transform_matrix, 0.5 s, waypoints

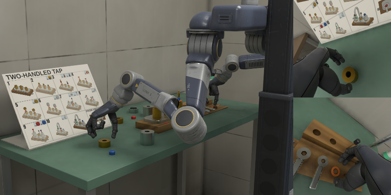R 393 -338 48, 0 0 -100, 99 -16 0, 40, tips 15 19 124, 24 74 125, 6 75 126, -10 41 66, -21 39 59. L 389 400 46, 0 0 -100, -86 -51 0, 59, tips 15 -10 124, 24 -83 125, 7 -84 125, -10 -40 66, -21 -39 59. Base. Camera -678 1372 487, 65 -74 -20, -75 -66 0
right matrix: 0.162 0.987 -0.001 0.393 0.987 -0.162 -0.003 -0.338 -0.003 -0.001 -1.000 0.048; gripper: 0.040; thumb: 0.015 0.019 0.124; index: 0.024 0.074 0.125; middle: 0.006 0.075 0.126; ring: -0.010 0.041 0.066; little: -0.021 0.039 0.059
left matrix: 0.513 -0.858 -0.001 0.389 -0.858 -0.513 0.003 0.400 -0.003 -0.001 -1.000 0.046; gripper: 0.059; thumb: 0.015 -0.010 0.124; index: 0.024 -0.083 0.125; middle: 0.007 -0.084 0.125; ring: -0.010 -0.040 0.066; little: -0.021 -0.039 0.059
base: 0.000 0.000 0.000

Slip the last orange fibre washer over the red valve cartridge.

right matrix: 0.162 0.987 -0.001 0.392 0.987 -0.162 -0.002 -0.336 -0.003 -0.001 -1.000 0.027; gripper: 0.028; thumb: 0.015 0.026 0.124; index: 0.024 0.068 0.125; middle: 0.006 0.067 0.126
left matrix: 0.513 -0.858 -0.001 0.389 -0.858 -0.513 0.004 0.400 -0.003 -0.001 -1.000 0.046; gripper: 0.058
